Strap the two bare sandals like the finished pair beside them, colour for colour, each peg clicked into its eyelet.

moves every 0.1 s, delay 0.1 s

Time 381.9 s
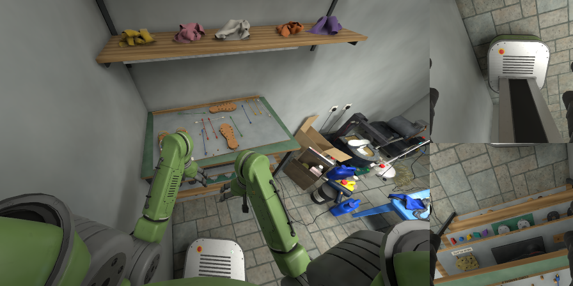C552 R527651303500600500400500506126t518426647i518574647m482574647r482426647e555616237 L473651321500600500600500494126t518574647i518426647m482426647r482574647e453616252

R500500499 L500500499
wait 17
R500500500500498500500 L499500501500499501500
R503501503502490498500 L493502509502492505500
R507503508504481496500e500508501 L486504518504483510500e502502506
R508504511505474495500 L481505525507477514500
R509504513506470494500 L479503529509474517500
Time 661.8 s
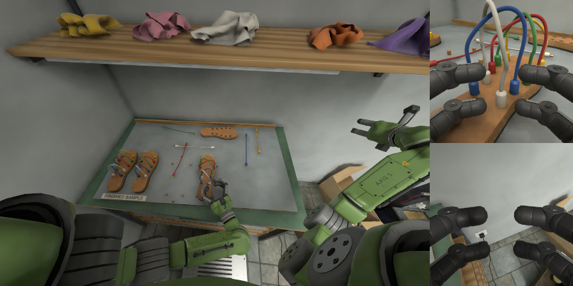C552 R647600349538558572588500453022t519481631i518519630m482519631r482481631e585623272 L497664322455504589589500545026t518521630i518479630m482479630r482521630e457628252

L499465492505499490500
L490458504509498482500e483487498
Re500500501 L481455516514498473500e477487496
Re501500501 L475455524518498467500e473495493
L470457528519498464500
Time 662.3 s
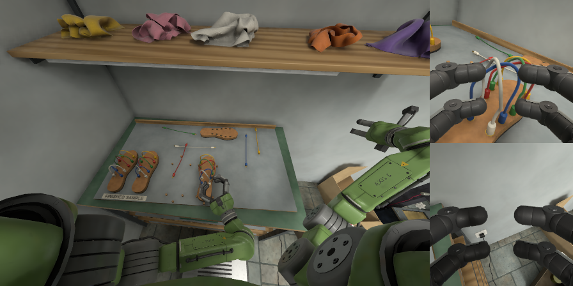C552 R647601349538558572588500453022t519481631i518519630m482519631r482481631e584623272 L495647321455504589586473544026t518521630i518479630m482479630r482521630e450622251

L468459530520498463500
L466464531520498463500
L464468532520498463500
L464473532519498463500
L465478531517498464500
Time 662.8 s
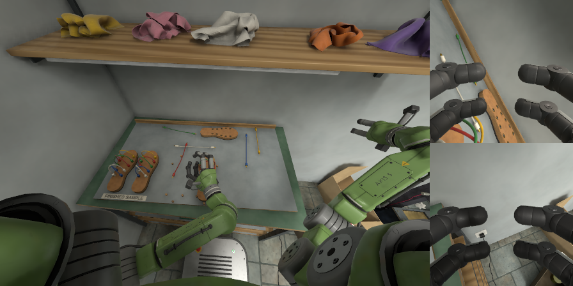C552 R648600349538558572588500453022t519481631i518519630m482519631r482481631e585623272 L479627337455504589546416527026t518521630i518479630m482479630r482521630e440622244

L464482532515497462500
L463485534512496460500
L463488534509494458500
L463491533506493457500
L464493532504491457500
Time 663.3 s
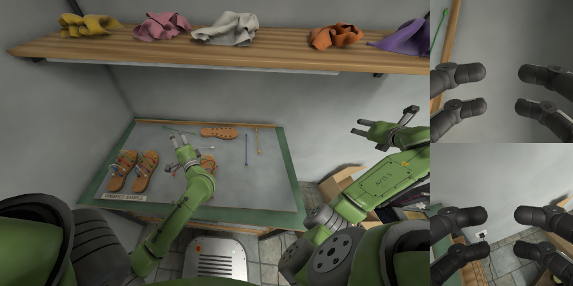C552 R648600349538558572588500453022t519481631i518519630m482519631r482481631e585623272 L461618355454515588480402506026t518521630i518479630m482479630r482521630e444624239

L465496531501489457500
L466499530499486457500
L467500529499484458500
L469502527498482461500
L470504525497480463500
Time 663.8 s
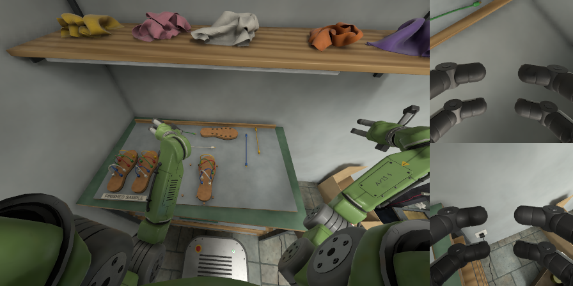C552 R648600349538558572588500453022t519481631i518519630m482519631r482481631e585623272 L444617370458546578419442491026t518521630i518479630m482479630r482521630e454623254

L470506524497477464500
L469507524496475465500
L470510523495473466500
L470512522494471468500
L471515521493468470500
